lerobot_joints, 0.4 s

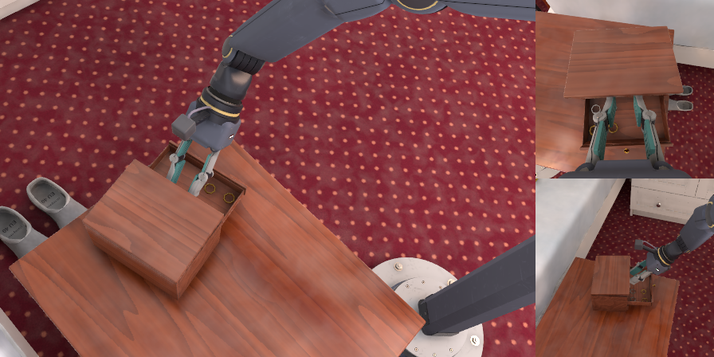R joints 25 106 -4 44 -112 -48 42, 613 -96 599, 35 54 -77, 85 -53 1, 29. Camera 579 263 1315, -12 -46 -88, -99 1 14
{"j1.pos": 25.3, "j2.pos": 105.7, "j3.pos": -4.5, "j4.pos": 44.0, "j5.pos": -112.0, "j6.pos": -48.2, "j7.pos": 42.5, "grip.pos": 30}

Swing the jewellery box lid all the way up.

{"j1.pos": 24.1, "j2.pos": 95.2, "j3.pos": -2.7, "j4.pos": 57.5, "j5.pos": -110.9, "j6.pos": -45.9, "j7.pos": 40.0, "grip.pos": 30}
